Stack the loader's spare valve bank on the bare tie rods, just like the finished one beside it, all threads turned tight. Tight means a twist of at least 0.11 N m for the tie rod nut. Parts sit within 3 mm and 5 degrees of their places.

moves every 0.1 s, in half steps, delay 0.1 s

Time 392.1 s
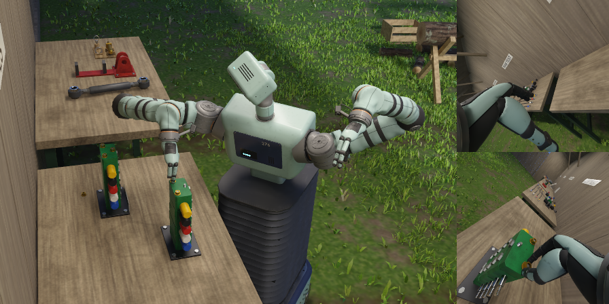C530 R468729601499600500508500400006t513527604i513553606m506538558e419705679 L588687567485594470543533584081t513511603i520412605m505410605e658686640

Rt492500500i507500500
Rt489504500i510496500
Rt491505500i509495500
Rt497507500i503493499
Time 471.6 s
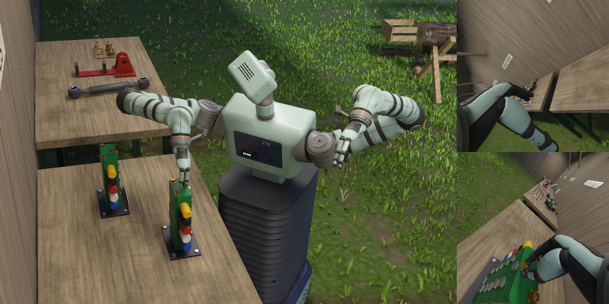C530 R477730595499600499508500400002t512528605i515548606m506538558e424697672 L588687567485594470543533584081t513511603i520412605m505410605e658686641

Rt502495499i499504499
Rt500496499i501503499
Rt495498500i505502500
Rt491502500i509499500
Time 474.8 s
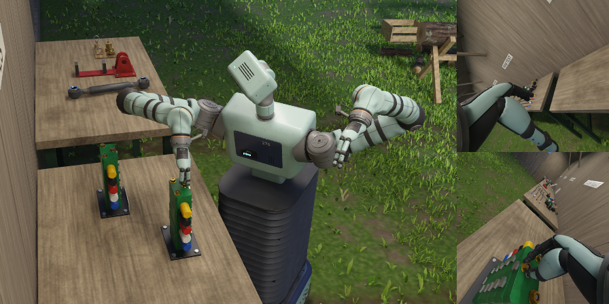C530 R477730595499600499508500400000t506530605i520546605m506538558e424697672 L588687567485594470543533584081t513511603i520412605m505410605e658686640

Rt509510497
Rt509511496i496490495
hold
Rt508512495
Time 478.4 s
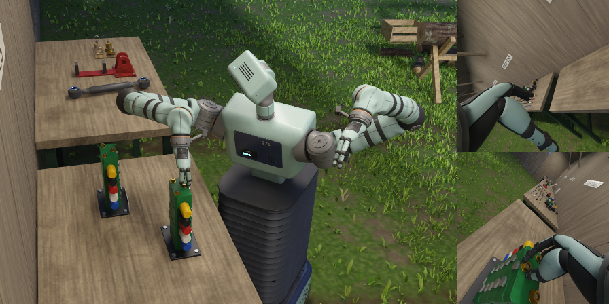C530 R477730595499600500508500400000t504531604i523546605m506538558e424697672 L588687567485594470543533584081t513511603i520412605m505410605e658686640

Ri496492497
Rt510507498
Ri497491496
Rt509510496i497490495
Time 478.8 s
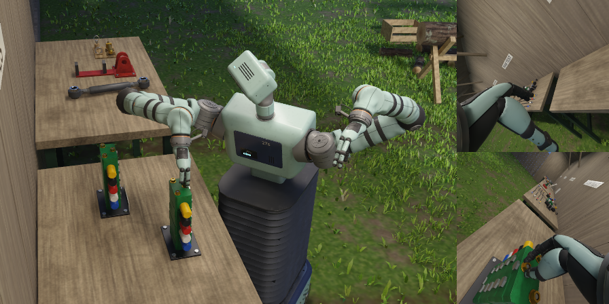C530 R477730595499600499508500400000t507530605i520547606m506538558e424697672 L588687567485594470543533584081t513511603i520412605m505410605e658686640

Ri497489495
Rt508512496
Ri498488496
Rt507513496
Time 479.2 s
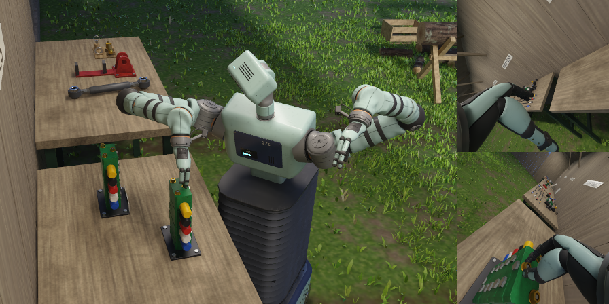C530 R477730595499600499508500400002t511529605i516548606m506538558e424697672 L588687567485594470543533584081t513511603i520412605m505410605e658686641

Rt503511496i500489496
Rt502504498i500496498
Rt502496499i500503499
Rt502495500i499504500
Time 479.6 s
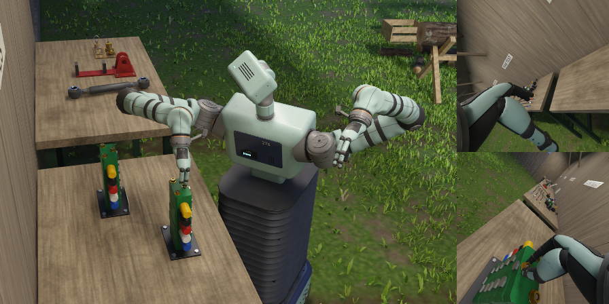C530 R477730595499600499508500400003t513528605i514549606m506538558e424697672 L588687567485594470543533584081t513511603i520412605m505410605e658686641

hold
Rt500498500
Rt499499500i500501500
hold
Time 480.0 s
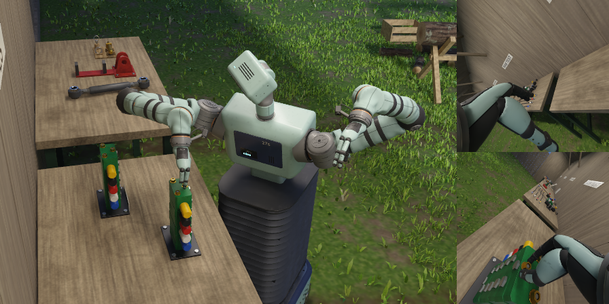C530 R477730595499600499508500400009t514523604i513552606m506538558e424697672 L588687567485594470543533584081t513511603i520412605m505410605e658686641

Rm500500501
Rt499501500i500502500m500499503
Rt499501500
Rt499499500i500504500m500500502
R499498502498494499500t499497500i499504500m500500502
R499498502498486499500
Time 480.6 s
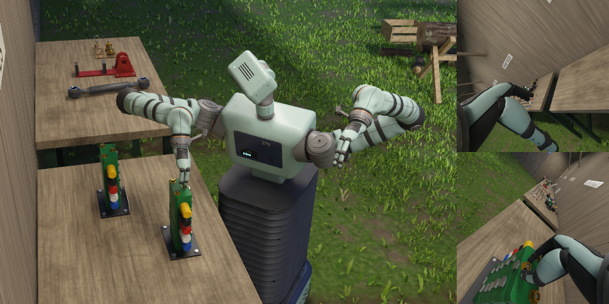C530 R477730595499600499509499400010t513524604i513555606m506537561e424697672 L588687567485594470543533584081t513511603i520412605m505410605e658686640

R501498503500482500500i500502500
R501498503500480500500m500499501
R501498503501480498500
R498498504501482498500t500499500
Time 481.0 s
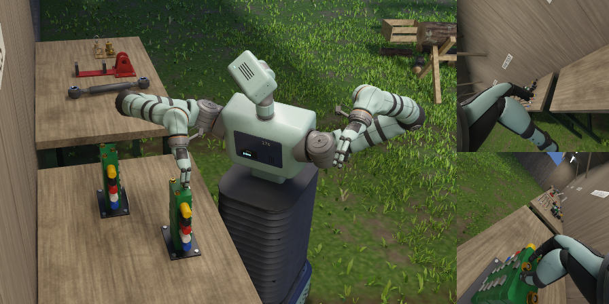C530 R477730595499600499523499403013t513521604i513557605m506537562e423699672 L588687567485594470543533584081t513511603i520412605m505410605e658686640

R498498504500486500500
R501498503500490500500
hold
Ri499500500
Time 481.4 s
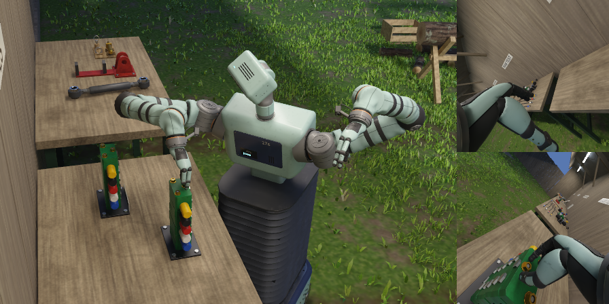C530 R477730595500600499532499405014t513521604i513558605m506536563e422701672 L588687567485594470543533584081t513511603i520412605m505410605e658686640

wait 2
Rt500505500i500495500
hold
Ri501494500
Rt500504500i501493500
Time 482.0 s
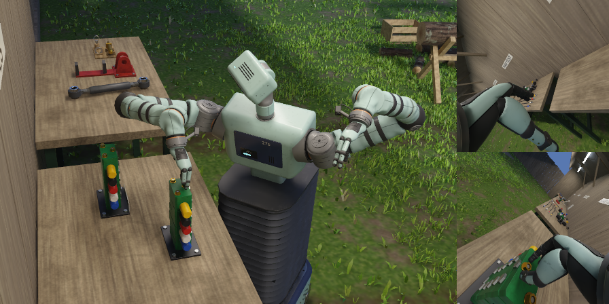C530 R477730595500600499532499405010t513524604i512555606m506536563e422701672 L588687567485594470543533584081t513511603i520412605m505410605e658686640

Rt500504500i501494500
Rt500504500i501493500
Rt500504499i501493498
Rt501516494i503482492m500500498
